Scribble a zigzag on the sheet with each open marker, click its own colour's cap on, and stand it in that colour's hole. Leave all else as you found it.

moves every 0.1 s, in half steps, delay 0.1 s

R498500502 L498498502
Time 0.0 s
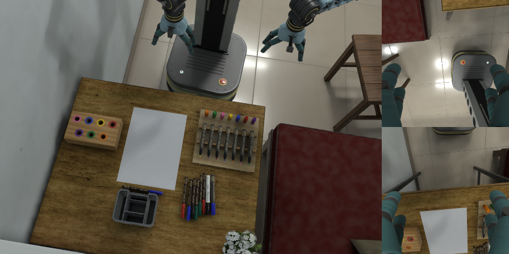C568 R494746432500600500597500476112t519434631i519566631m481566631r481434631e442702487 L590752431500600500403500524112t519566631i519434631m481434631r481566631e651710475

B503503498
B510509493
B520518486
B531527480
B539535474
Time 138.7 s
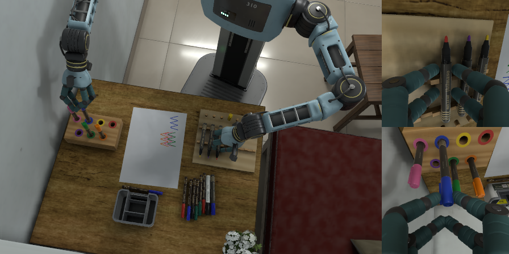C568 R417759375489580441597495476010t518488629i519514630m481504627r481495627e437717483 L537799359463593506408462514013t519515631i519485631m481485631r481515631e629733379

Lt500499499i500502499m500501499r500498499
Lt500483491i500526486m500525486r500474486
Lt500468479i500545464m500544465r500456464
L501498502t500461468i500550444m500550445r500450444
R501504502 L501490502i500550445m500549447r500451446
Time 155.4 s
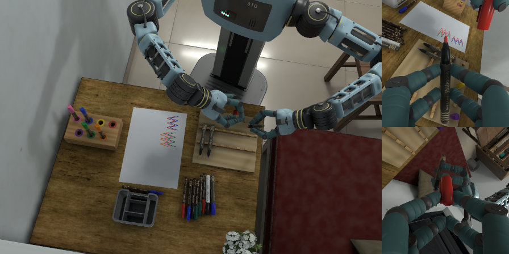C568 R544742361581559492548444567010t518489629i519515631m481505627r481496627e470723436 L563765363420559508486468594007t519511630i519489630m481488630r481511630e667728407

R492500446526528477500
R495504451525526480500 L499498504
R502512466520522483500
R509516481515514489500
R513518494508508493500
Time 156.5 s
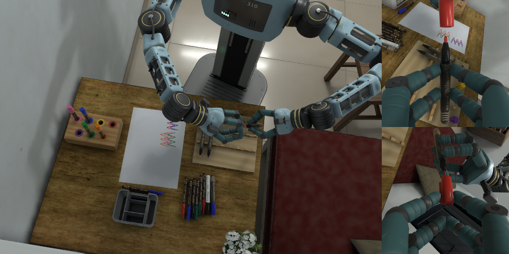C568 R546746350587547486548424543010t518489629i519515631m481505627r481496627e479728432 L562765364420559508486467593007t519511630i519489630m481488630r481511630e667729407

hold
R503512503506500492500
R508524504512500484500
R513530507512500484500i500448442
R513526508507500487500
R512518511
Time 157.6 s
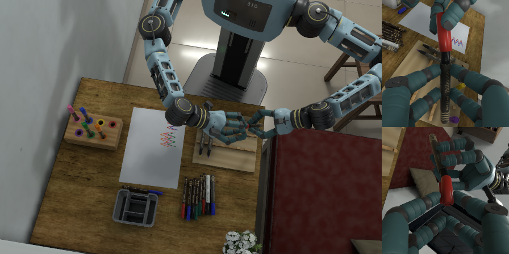C568 R549751352590541488543418539010t518489629i519515631m481505627r481496627e479733432 L562765364420559508486467593007t519511630i519489630m481488630r481511630e667729407

R510498512484502522500t500536474i500448441
R510500512484502522500
R507500508488500516500 Lt500465477m500548444r500451445
hold
hold
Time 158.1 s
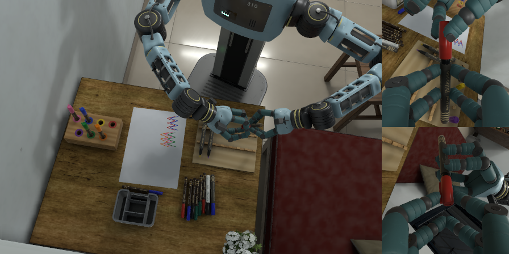C568 R551751353584552483553429546010t518489629i519515631m481505627r481496627e476730434 L562765364420559508486467593007t519511630i519489630m481489630r481511630e667729407

R499498504
hold
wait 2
R502502506
R506508506
R514518510
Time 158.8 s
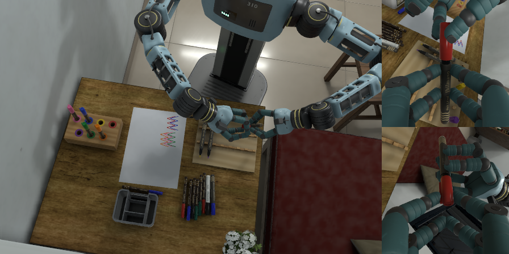C568 R552752354584552483553429546010t518489629i519515631m481505627r481496627e475730434 L562765364420559508486467593007t519512630i519489630m481489630r481511630e666729407

R519524515
R520526517
R519524515
Rt501537471i500448445 Lt500462469i500548447m500548448r500451446
R511510507
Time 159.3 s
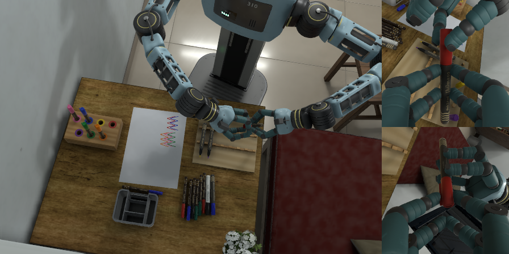C568 R553754355584552483553429546010t518489629i519515631m481505627r481496627e475732434 L563766364420559509486467593007t518512630i519489630m481489630r481511630e667729407

R503500503
R496490499
R493488498
R493486498498502501500
R496490499
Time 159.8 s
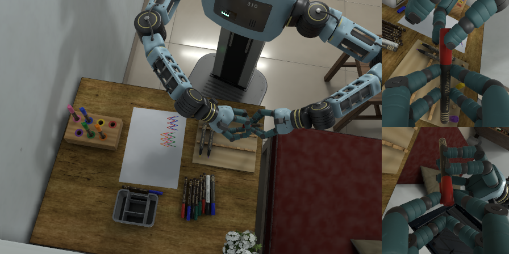C568 R553753354584552483553429546010t518489629i519515631m481505627r481496627e475731434 L562765364420559508486467594007t518511630i519489630m481488630r481511630e667729407

hold
hold
R497496503500500500500
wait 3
R497498503 L499500503t500478488i500533479m500532479r500467479
R495498504 L497500503t499500500i500501500m500499500r500499500
R493498504 L495500504t500502500i500498500m500498500r500502500
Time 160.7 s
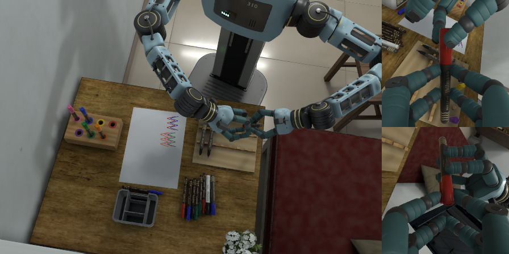C568 R552752354584552483554430547010t519489629i519515631m481505627r481496627e475731434 L562765364419559508486468594007t519512630i519488630m481488630r481512630e666729407

R493498504 L495500504t500504500i500496500m500496500r500504500
L495500504
R492498502 L499498503
R485496505 L509490501i500498500r500502500
R471494507501502502500 L521482500500498500500t500502500i500498500m500498500r500503500
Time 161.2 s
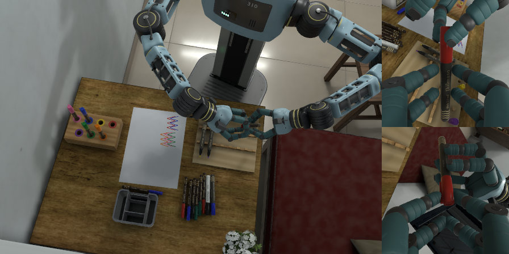C568 R551752354583552483554430547010t519489629i519515631m481505627r481496627e475731434 L561765364420559508486467593016t518516630i519484630m481484630r481516631e666729406

R443490511500508506500 L524482497505492496500t500503501i500497500m500498501r500503500
R417488515500514513500 L518488497508486491500m500498501
R391486519498524520500e423466549 L499500496515480487500m500498501e501500502
R377488523498530526500e420452558 L479512498517476482500r500501500
R372488525497536530500 L466520498521472481500e477506465
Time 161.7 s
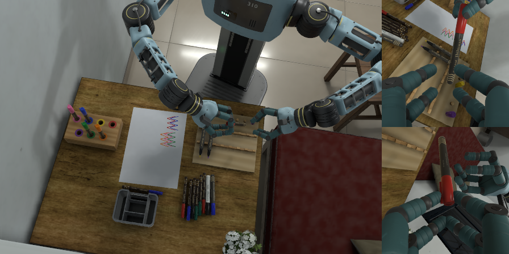C568 R536750356577558474563434541010t519489629i519515631m481505627r481496627e466728439 L564763363422562505477463590022t518519631i519481630m481481631r481519631e668728408

R370488526499536532500 L460524500521470479500e470506457
R371488523500536534500 L460524500521470481500t500501500e468500458
R371490523500536534500 L460526500521470481500e464502457
R371490523498538534500e460464561 L461524497521470481500
R371490523498538534500e466470559 L461524497521468479500
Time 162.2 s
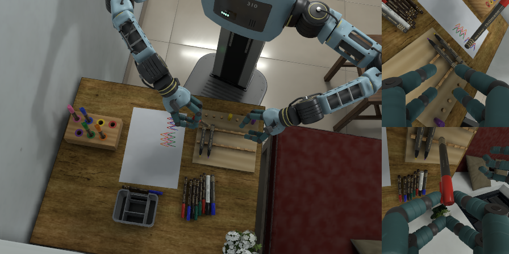C568 R508749359553573456585452522010t519489629i519515631m481505627r481496627e451717453 L557769362431572501453455576023t518520631i519481630m481481631r481519631e662729401

R371490523498538534500e472470557 L460524500523468478500
R371490523500538534500 L460524500523470478500
R371490521500538534500 L460524500521470479500
R371490521500538534500 L461526497521470479500
R372492521497538532500 L461524497521470481500
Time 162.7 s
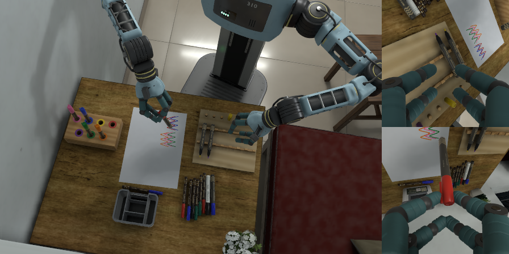C568 R481747363521581445597474498010t519489629i519515631m481505627r481496627e445710465 L549775361443582500432453556023t518520631i519481630m481481631r481519631e652730391

R373492523497536532500e490484535 L461524497521470481500
R370498526498528526500i501448444e487494538 L461524497521470481500
R368502528500520519500e485502538 L460526498521470479500
R372514532501512510500e481516541 L460526498521470479500
R380522531e482522537 L460528500519472481500
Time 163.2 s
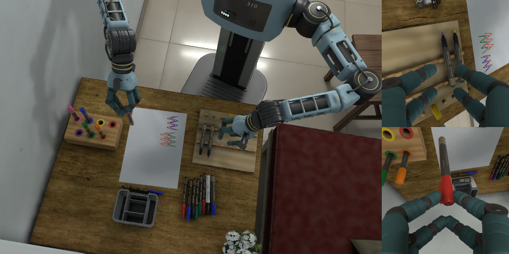C568 R453747368494581442597491478010t519489629i519515631m481505627r481496627e441708474 L541780360455589502416457532023t518520631i519481630m481481631r481519631e640730383

R410536526e486524528 L462536499516476485500
R441544518 L467544502511482488500
R474540510 L475546501
R491530505 L482540503503494497500
R501514502 L490524503
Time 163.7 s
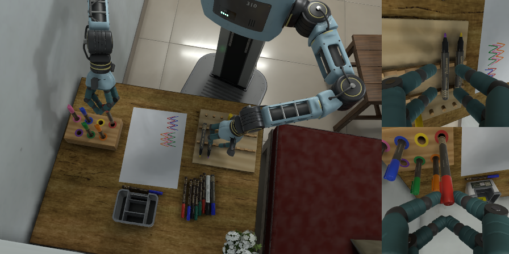C568 R437754371492581442597493476010t519489629i519515631m481505627r481496627e438713480 L534789359464593506408463515023t518520631i519481630m481481631r481519631e628731379

hold
hold
hold
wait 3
Rt499536472i501448444
Ri501448444
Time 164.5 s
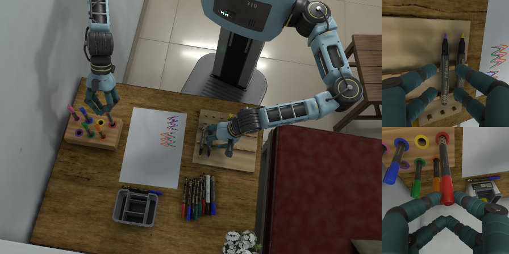C568 R437756371492581442597493476010t519489629i519515631m481505627r481496627e438714480 L533791360463593506408463514023t518520631i519481630m481481631r481519631e626733378

R504498501i501448444 L504498499
Ri501448444
Rt501536472i501448444
hold
hold
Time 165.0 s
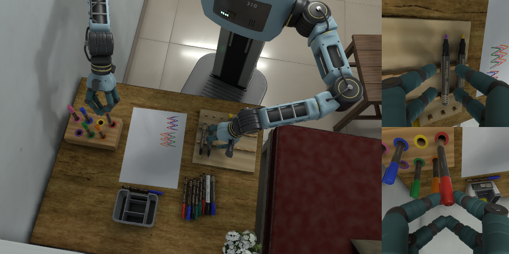C568 R437756371492581442597493476010t517489629i519515631m481505627r481496627e438714480 L533791359463593506408463514023t518520631i519481630m481481631r481519631e626733378

hold
hold
R503500501 L501504502t500497499i500504499m500505498r500496499
R505502503 L497508503t500487495i500520492m500521491r500480492
R507504502 L493518504t500496499i500506498m500508498r500493498
R507508502 L490526503t500486495i500521491m500522490r500478490
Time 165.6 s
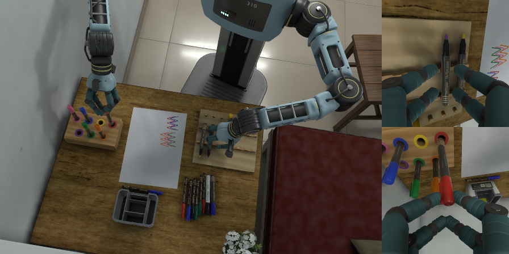C568 R438756371492581442597493476010t518489629i519515631m481505627r481496627e438714480 L533791359463593506408463514020t518518630i519483630m481483630r481518630e626733378

R504510501 L489532504t500505503i500491504m500490504r500509504
R503512501 L487534504
R503510501 L489528504i500488505
R503508501 L492520502r500505502
hold
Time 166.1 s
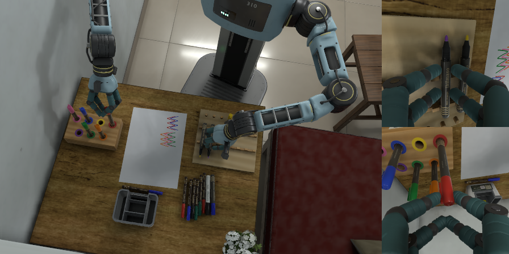C568 R438758371492581442597493476010t518489629i519515631m481505627r481496627e438714480 L530798360464593506408463514014t518516631i519486630m481486630r481515630e623735378

hold
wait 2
Lt500496500i500504500m500504500r500495500
hold
Lt500495500i500504500r500495500
Lt500499500i500501500m500501500r500498500
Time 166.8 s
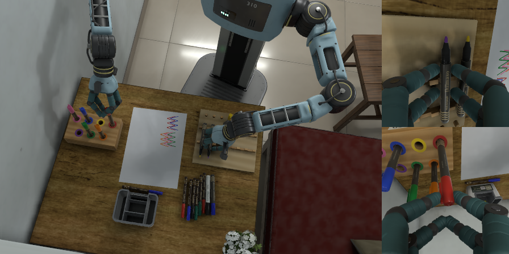C568 R439759371492581442597493476010t518489629i519515631m481505627r481496627e438715480 L530799360463593506408463514013t518514631i519486631m481485631r481514631e623736378

Lt500483492i500525487m500525487r500474486
Lt500469479i500544464m500544465r500456463
Lt500461468i500550445m500550446r500450444
Lt500463470r500451445
R501502502 L501494502r500452446
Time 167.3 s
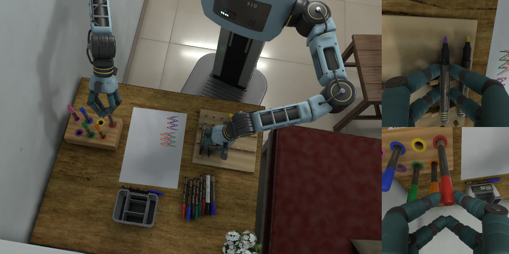C568 R439759371492581442597493476010t518489629i519515631m481505627r481496627e438715480 L530799360463593506408463514007t518511629i519488630m481488630r481511630e623736378

R499508503 L503486501
R497518503499500498500 L503470501
R494528502501500496500 L503454501
R494534502500500494500 L501448502
R496536501 L501454502500502500500e499478498
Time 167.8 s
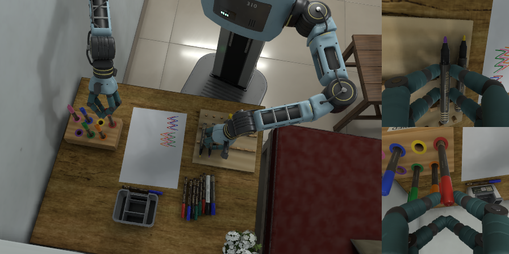C568 R438761371492581442597492476010t518489629i519515631m481505627r481496627e438716480 L530796360463593506408463514007t518511629i519488630m481488630r481511630e623735378

R498530501499500496500 L501470502
R499520503 L501482502
R501510502
hold
hold
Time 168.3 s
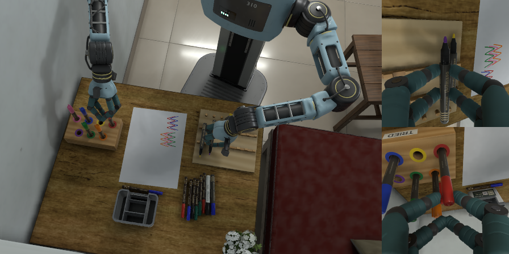C568 R437767371495581442596489476010t518489629i519515631m481505627r481496627e437718480 L530789360463593506408463515007t518511629i519488630m481488630r481511630e623732378

hold
Rt501529481i501453462m500464468r500535468 L499498503503498501500
Rt500511495i501480491m500485491r500514491 L494498506507496502500
Rt500499500i500501500m500501500r500499500 L485496511514492504500
Rt500497500i500503500m500503500r500497500 L478494517519490507500
Rt500495500i500504499m500505500r500496500 L474492518523488507500
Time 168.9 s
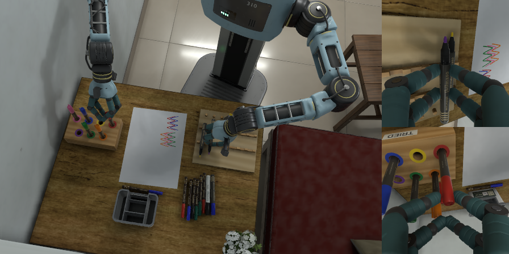C568 R437767371495581442596489476011t518488629i519516631m481505627r481495627e437718480 L529789360463592508408462513007t518511629i519488630m481488630r481511630e623732378

R501498502 L473492521525488507500t500465472i500549445m500549446
R501492502 L473494521525488507500
R501484502t500498501i500501500m500506502r500493502 L473494521526488509500
R503468503503496501500t500498502m500508503r500491503 L473492521526488509500
R508456504503492503500t500497502m500508503r500491503 L473492521526488509500
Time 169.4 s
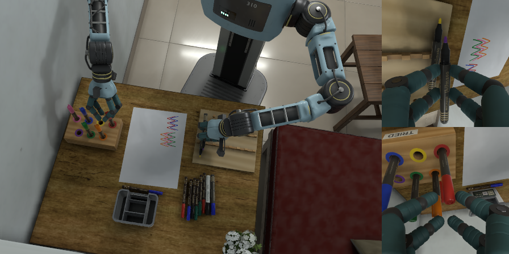C568 R437767371495581442596489476021t518483629i519520631m481510628r481491628e437718480 L523788364457588519410457499007t518511629i519488630m481488630r481511630e619734377

R515460508508482506500m500506502r500493502 L473492521525488507500
R520474511511472509500m500504501e505486490 L473492521525486507500
R526488515516462510500e506488486 L473494521525486507500
R529496514516456512500e507490481 L473492521526488509500
R532500515516454512500 L473492521526488509500
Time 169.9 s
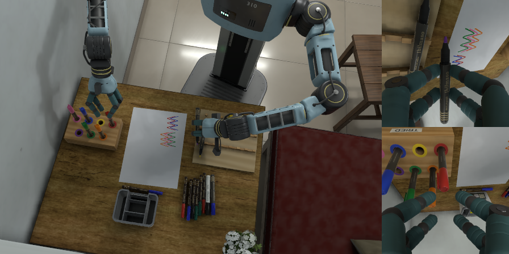C568 R440760373499585447599495489024t518480631i519521631m481519631r481481631e438715479 L516786369450580532414454480007t518511629i519488630m481488630r481511630e616737377

R532502515517454514500t501499500r500499500 L473492521526488509500
R531502518517454514500 L473494521525488507500
R533502517519454513500 L473494521525488507500
R533502517518454511500 L473494521525488507500
R532502515518454511500 L471498522525488507500
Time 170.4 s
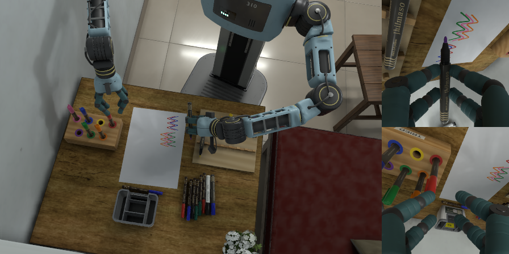C568 R446761376507591458597503522025t519479631i519521631m481520631r481480631e439714476 L510784373442570541419454464007t518511629i519488630m481488630r481511630e614741378

R532502515516454512500 L467506527521490506500
R532502515517454514500e513488473 L460516531514492506500
R533502517517454514500 L452528536
R531504518517456514500 L447536539
R530518516519456513500 L447540539
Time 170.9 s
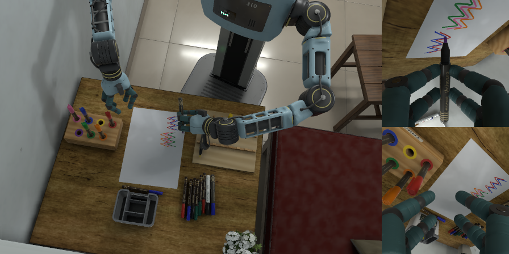C568 R452762380510596473584507554025t519479631i519521631m481520631r481479631e441713471 L502786379437562546423457453007t518511629i519488630m481488630r481511630e609745378

R528538514519456513500 L452540536
R527572513519454513500 L466536525
R524602511516454512500e512530463 L482530516
R524626511516454512500e513540460 L494520508
R522632510516456512500e515542462 L499512504
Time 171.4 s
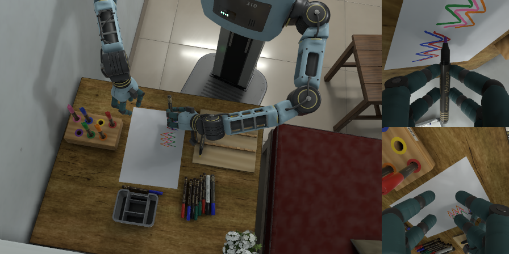C568 R458772383507599488562505579025t519479631i519521631m481520631r481479631e443715465 L493794385437562547423457453007t518511629i519488630m481488630r481511630e601750380

R520626511514460512500e518544457 L503506501
R518614509512466511500
R513592507506478506500
R508566504503488503500
R503540503
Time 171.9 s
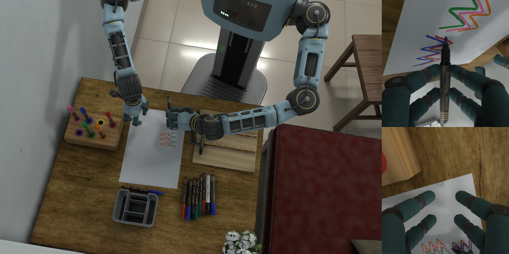C568 R461798385501600499538500593025t519479631i519521631m481520631r481479631e446724458 L492796385436562546423456453007t518511629i519488630m481488630r481511630e601750381

R503522501
R503510501 Lt501465473m500549445
hold
Rt499500500
hold
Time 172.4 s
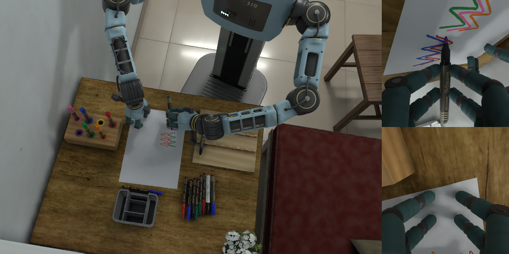C568 R462803385500600500536500593025t519479631i519521631m481520631r481479631e447726457 L492796385436562546423456453007t519511629i519488630m481488630r481511630e601750381

Rm500501500
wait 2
Ri500500501m500501501 L470500511
L445500519
Rt500500501 L443500520
Ri500500501 L471500513
R501504502500500500500m500502501 L519500513
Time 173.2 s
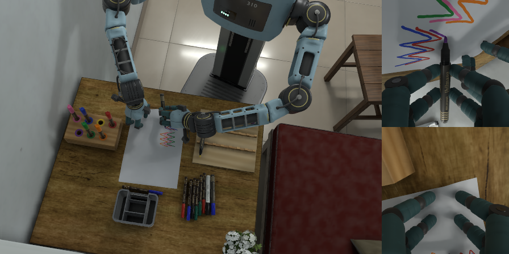C568 R462803385500600500536500593024t518480631i519521631m481520631r481480631e447726457 L485796388437562546423457453007t519511629i519488630m481488630r481511630e594750382

Rt500499500 L555500516
L555500516
L531500513
Rt501499500m500502500 L484500515
L448500520
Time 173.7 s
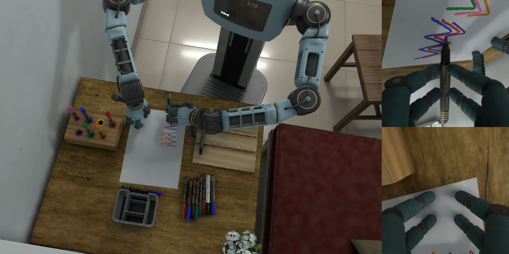C568 R462803385500600500536500593025t518479631i519520631m481520631r481480631e447726457 L492796390436562546424456453007t519511629i519488630m481488630r481511630e601750380

L447500519t499465474
L471500513e470494505
L521500512
L555500516
Ri500500499 L557500516
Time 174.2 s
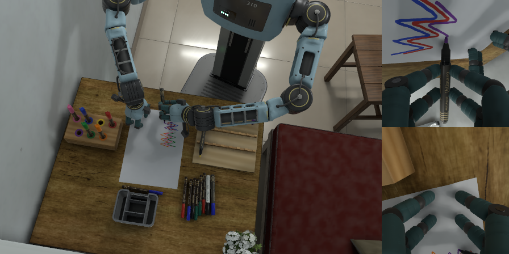C568 R462803385500600500536500593025t519479631i519520631m481521631r481480631e447726457 L487796393436562546423456453007t518511629i519488630m481488630r481511630e595750381

L531500511
Rt499500500 L481500514
L446500521
Rm500500501 L447500519
L473500515
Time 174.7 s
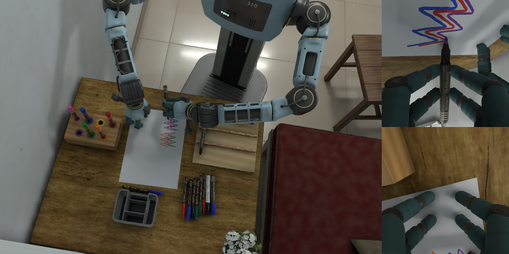C568 R462803385500600500536500593024t518479631i519520630m481521631r481480631e447726457 L487796397436562546423456453007t518511629i519488630m481488630r481511630e599749381

L521500512
L555500516
L555500514
Ri500500501m500499500 L535498510
L514486504
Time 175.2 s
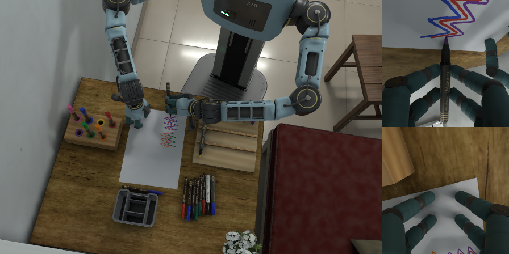C568 R462803385500600500536500593025t518479631i519520630m481521631r481480631e447726457 L492796399436562546424456453007t518511629i519488630m481488630r481511630e602749380

L508472500500502500500
R501496502 L522450491494504502500
R503482501t501500500 L543436483487508504500
R509454501499500498500i500501500 L571432472478514509500
R521428502499498496500 L593434463472518511500
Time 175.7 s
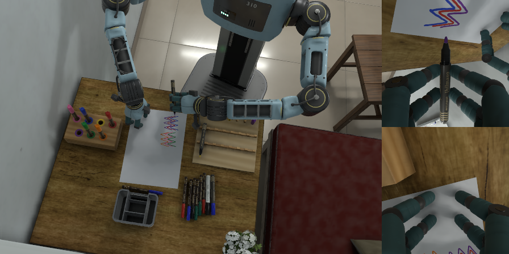C568 R461802385500600500536500593025t518479631i519520631m481521631r481480631e447726457 L495790398436563545423454455007t518511629i519488630m481488630r481511630e606745379

R551424501496498489500e499470504 L608438458467522515500
R582438500495496483500e503474501 L614440454465522515500t501465475m500548444
R608458498492494475500t499500500 L615442454465522515500
R625470497491492471500 L615442454465522515500
R633478496490490469500 L615444454464522513500
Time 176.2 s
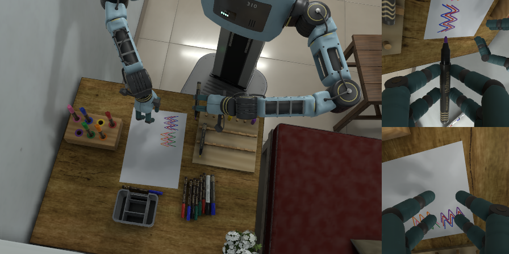C568 R475789384511599497533500594025t519479631i519521631m481520631r481480631e446721458 L519776389436567538424438480007t519511629i519488630m481488630r481511630e627738379

R637480497491490469500 L615444454464524513500
R637482497492492469500e516512476 L615448454464524513500
R637482497492492467500e519510473 L617452453464524513500
R637482497492492467500 L619464452464524513500
R637482497490492468500 L621478452462524514500
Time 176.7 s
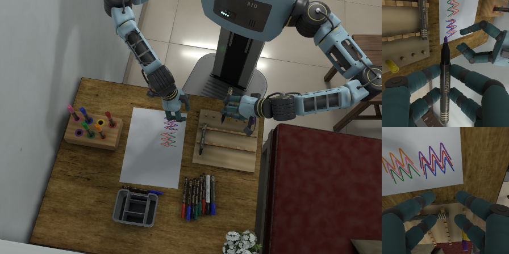C568 R504785383532594492527499596026t518479631i519521631m481520631r481480631e449722455 L543765379434569530430429509007t519511629i519488630m481488630r481511630e648733388

R637482497490492468500 L621492452463524516500
R635482496490492468500e529524466 L623500451463524516500
R635484496490492469500e534522462 L622506449463524516500
R631488497492494473500e539518458 L624506449460524514500
R627496498494496481500e548516454 L622508449460522514500
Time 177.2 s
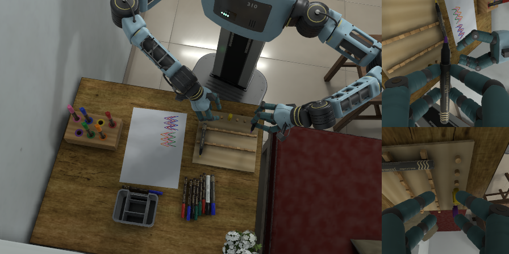C568 R533781383552585489521499598026t518479631i519521631m481520631r481480631e455726448 L568763368431569523442429539007t519511629i519488630m481488630r481511630e664730403

R621506498496498487500e556512451 L615508454462522514500
R618512497 L596506464470518511500
R614514496 L569502474478514509500
R613516498 L540500486
R606516498
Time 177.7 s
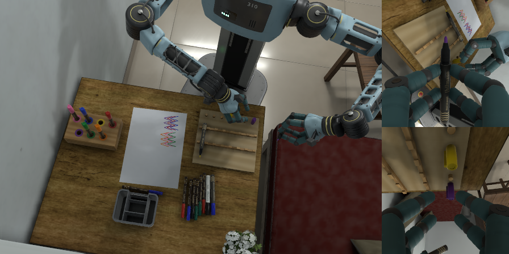C568 R556782382558581489519500598026t518479631i519521631m481520631r481480631e467728438 L588765360428567517454435561007t519511629i519488630m481488630r481511630e671726414

R588514500
R567510500e554500477 L499500503499500498500
R538504501 Le499498496
R517500501498500501500
hold
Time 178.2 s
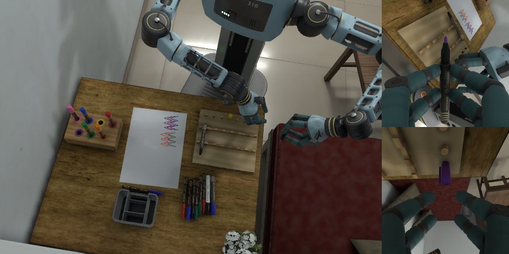C568 R573785382558581489519500598026t518479631i519521631m481520631r481480631e479729432 L590765359428567516455436563007t519511629i519488630m481488630r481511630e671725415

hold
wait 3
R497500503
L497498503
hold
hold
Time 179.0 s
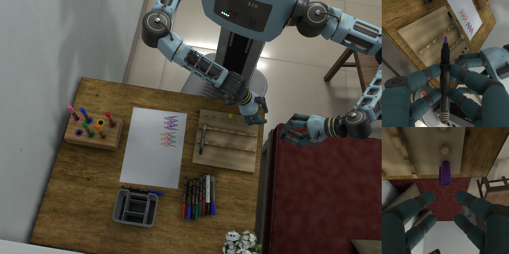C568 R573785381558581488519500598026t518479631i519521631m481520631r481480631e480729432 L590765359428567516455436563007t519511629i519488630m481488630r481511630e671726415

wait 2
R499508503
R499518503 Lt500466476i500548444r500452445
R499530503
R499538503
R499534503
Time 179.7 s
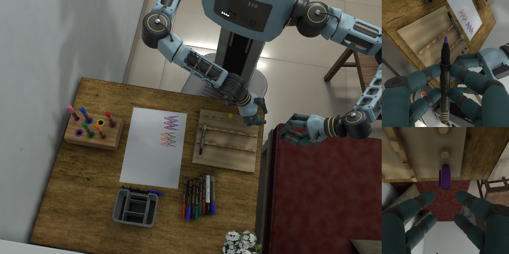C568 R573788382558581489519500598026t518479631i519521631m481520631r481480631e480731432 L590765359428567516455437563007t519511629i519489630m481488630r481511630e671726415

R499524503
R499512504
hold
hold
hold
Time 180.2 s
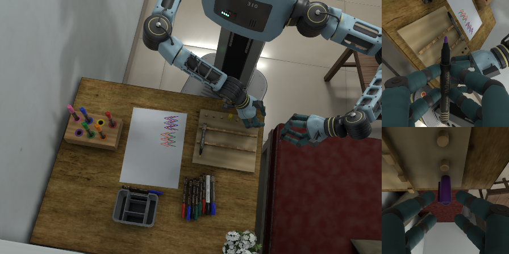C568 R573793382558581489519500598026t518479631i519521631m481520631r481480631e480734432 L590765359428567516455437563007t519511629i519489630m481488630r481511630e671726415

Rt500505500i500495500m500495500r500504500
hold
Rt500505500i500495500m500495500r500504500
Rt500505500i500495500m500495500r500504500
Ri500496500r500504500
Rt500502499i500496499m500497499r500502499
